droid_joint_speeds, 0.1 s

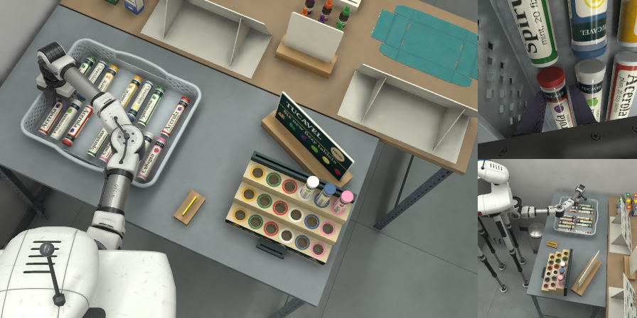R joints 16 86 -88 62 -81 95 70, 818 190 878, -24 10 -97, -40 -91 0, 35. Torso joints 646. Base. Camera 7 -262 2494, 37 -7 -93, -1 -100 7

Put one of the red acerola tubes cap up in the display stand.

[0.00, 0.00, 0.00, 0.01, 0.00, 0.00, 0.00, 1.00, 0.000, 0.000, 0.000, 0.00]
